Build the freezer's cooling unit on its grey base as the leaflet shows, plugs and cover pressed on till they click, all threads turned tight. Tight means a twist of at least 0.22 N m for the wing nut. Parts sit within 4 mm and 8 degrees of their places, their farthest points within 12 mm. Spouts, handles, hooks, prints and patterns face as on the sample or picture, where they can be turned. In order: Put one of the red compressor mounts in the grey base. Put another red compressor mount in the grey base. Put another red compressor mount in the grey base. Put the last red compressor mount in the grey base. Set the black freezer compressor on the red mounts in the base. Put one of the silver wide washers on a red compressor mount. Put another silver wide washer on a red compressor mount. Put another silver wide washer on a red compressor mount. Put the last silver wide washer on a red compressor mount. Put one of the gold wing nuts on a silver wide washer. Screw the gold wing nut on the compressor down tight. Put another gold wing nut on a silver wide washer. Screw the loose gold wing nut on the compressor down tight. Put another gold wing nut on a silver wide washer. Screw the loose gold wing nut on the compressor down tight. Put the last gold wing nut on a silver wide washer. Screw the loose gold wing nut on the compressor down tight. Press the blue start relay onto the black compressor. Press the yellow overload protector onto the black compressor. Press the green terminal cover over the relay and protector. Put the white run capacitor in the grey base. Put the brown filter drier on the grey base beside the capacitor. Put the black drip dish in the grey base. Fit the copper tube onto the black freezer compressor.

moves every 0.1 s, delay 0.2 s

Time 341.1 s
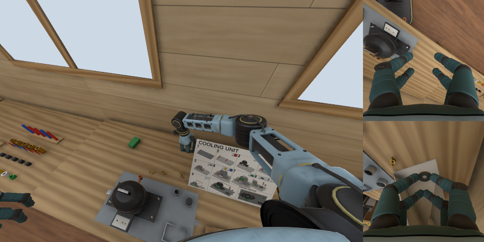C546 R508655339527595482557499582018t519485630i519519631m481505628r481494628e557577314 L382604262502600499404502472040t518528631i519472631m481472631r481528631e382543185

R476487448499500500500e493501500
R484490460
R492492474
R499495486
hold
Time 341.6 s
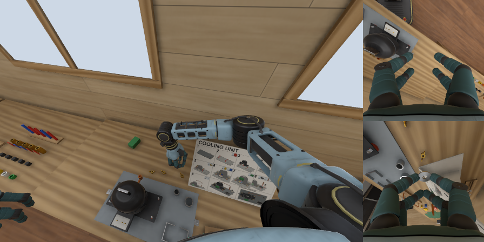C546 R497649318527595482557499582018t519485630i519520631m481505628r481494628e555578314 L382604262502600499404502472040t518528631i519472631m481472631r481528631e382543186

hold
hold
hold
B500501500
B501505500
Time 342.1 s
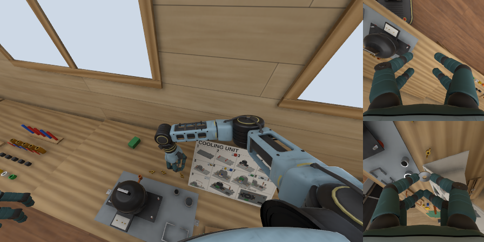C546 R496648315527595481557500582018t519485630i519520631m481505628r481494628e555578314 L382604262502600499404502472040t518528631i519472631m481472631r481528631e381543185

B503513500
B506523500
B509532500
B511540501
B512548501
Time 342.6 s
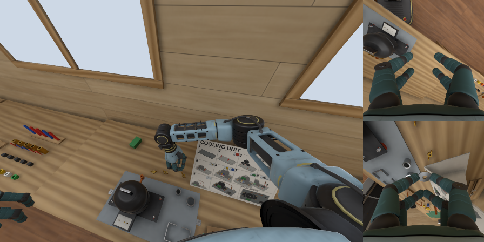C546 R495648316526595481557500582018t519485630i519520631m481505628r481494628e551578314 L382603262501600499404501472040t518528631i519472631m481472631r481528631e377543186

B513553501
B514557500
B515559501
B516560501
B516559501
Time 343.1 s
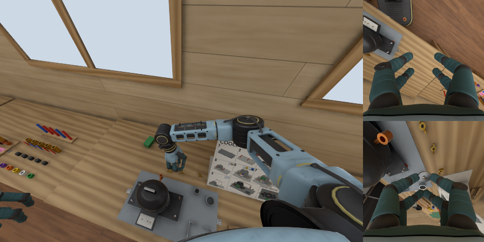C546 R496648315527595481557500582018t519485630i519520631m481505628r481494628e555578314 L382604262502600499404502472040t518528631i519472631m481472631r481528631e381543186

B515557500
B513553500
B512547500
B510540501
Rt500514495i500473488 B508532501
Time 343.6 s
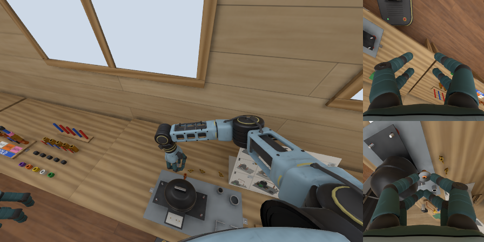C546 R497648315527594481557500582018t519485630i519520631m481505628r481494628e557578314 L383604262502600499404502472040t518528631i519472631m481472631r481528631e383543185

B506523500
B504513500
hold
hold
Rt499516493i500475488
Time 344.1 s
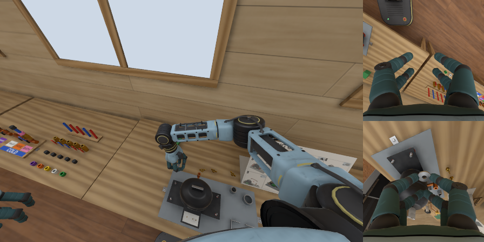C546 R498648316527594481557500582018t519484631i519519631m481505628r481494628e558578314 L383604262502600499404502472040t518528631i519472631m481472631r481528631e383543186

hold
hold
hold
hold
hold
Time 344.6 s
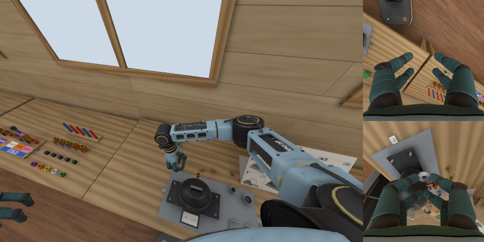C546 R496648315527595481557500582018t518485631i519519631m481505628r481494628e555578314 L382604262502600499404501472040t518528631i519472631m481472631r481528631e381543186

hold
hold
hold
hold
R500507495
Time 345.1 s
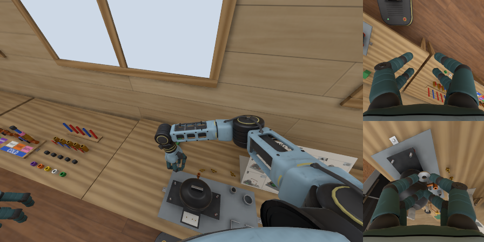C546 R496648315527595481557500582018t518485631i519519631m481505628r481494628e555578314 L382604262502600499404501472040t518528631i519472631m481472631r481528631e381543186

R499515490
R497530480
R496542474
R495546472
R496543475
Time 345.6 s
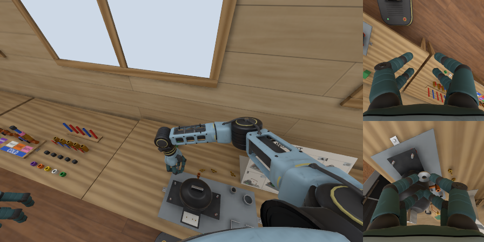C546 R496653313527594481557500582018t518485631i519519631m481505628r481494628e554580313 L382604262502600499404502472040t518528631i519472631m481472631r481528631e382543185

R497532483
R500522491
R501512496t501515494i499474488
Ri499474488
Ri499474488
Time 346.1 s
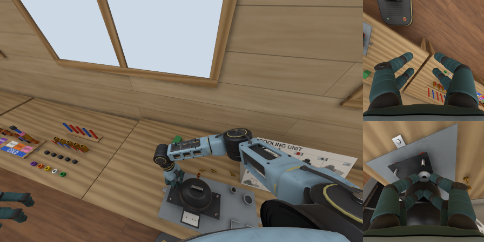C546 R494669304527594481557500582018t518485631i519519631m481505628r481494628e550589308 L382604262502600499404502472040t518528631i519472631m481472631r481528631e382543186

Ri499474488
Ri499474488
Ri499474488
Ri499474488
Ri499474488
Ri499474488
Ri499474488
Ri499474488
Ri499474488
Ri499474488
Ri499474488
Ri499474488
Ri499474488
Ri499474488
Ri499474488
Ri499474488
Ri499474488
Ri499474488
Ri499474488
Ri499474488
Ri499474488
Ri499474488
Ri499474488
Ri499474488
Ri499474488
Ri499474488
Ri499474488
Ri499474487
R501501500i499474487
R501503500i499474488
R501505500i499474488
